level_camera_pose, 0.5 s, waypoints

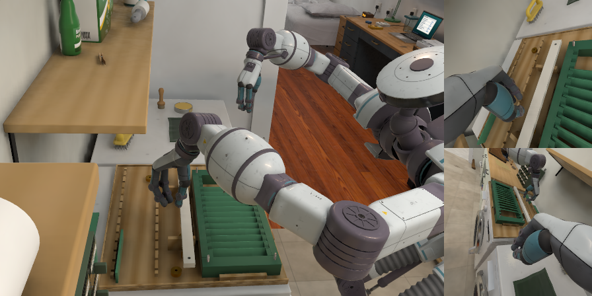R 137 635 1489, 0 100 0, -47 0 -88, 0, tips 22 51 153, 33 64 154, 9 63 154. L -85 721 1004, 8 98 -20, 84 -18 -51, 16, tips 22 -40 153, 30 -76 154, 6 -77 155. Base. Camera 825, 3 48 88, 100 -7 0
R534659622500600500453500412000t500500500i500500500m500500500 L479680501508598480584482449016t500500500i500500500m500500500 B500500500

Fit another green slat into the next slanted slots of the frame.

Rt500501499i500499500m500499500 L454681471495600496600505500017
